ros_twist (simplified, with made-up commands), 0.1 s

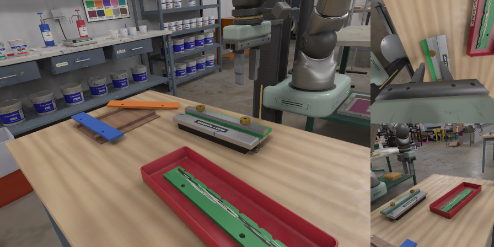R 31 -465 174, 0 0 -100, -16 -99 0, 38. Base. Camera 329 -962 341, -65 61 -44, 71 70 -9

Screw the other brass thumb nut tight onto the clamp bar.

finished: true
